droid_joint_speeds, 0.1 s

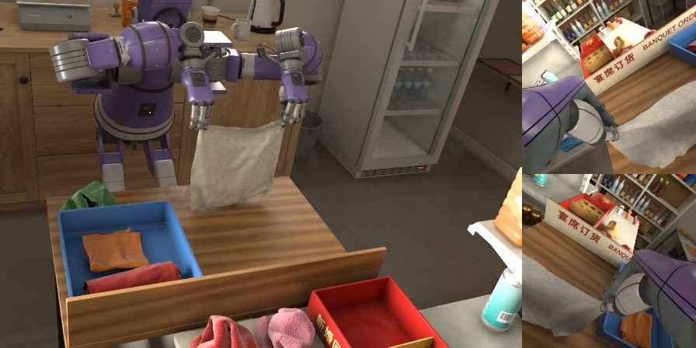R joints 144 18 -78 114 79 -100 95, 446 43 282, 0 5 -100, 100 -1 0, 0, tips 14 44 125, 22 51 126, 3 49 126, -13 47 122. L joints 123 77 -54 124 86 -93 46, 447 284 281, 0 -5 -100, -100 1 0, 0, tips 15 -40 125, 20 -52 126, 4 -47 125, -13 -47 122. Torso joints 339. Base. Camera 1634 -404 927, -75 41 -52, 39 91 16

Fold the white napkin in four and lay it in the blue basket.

[-0.13, 0.02, -0.10, 0.06, -0.17, 0.07, 0.04, 1.00, 0.000, 0.000, 0.000, 0.000, 0.000, 0.000, 0.000, 0.000, 0.000, 0.000, 0.000, 0.000, -0.17, 0.05, -0.07, 0.05, -0.14, 0.20, 0.01, 1.00, 0.000, 0.000, 0.000, 0.000, 0.000, 0.000, 0.000, 0.000, 0.000, 0.000, 0.000, 0.000, 0.000, 0.000, 0.000, 0.00]
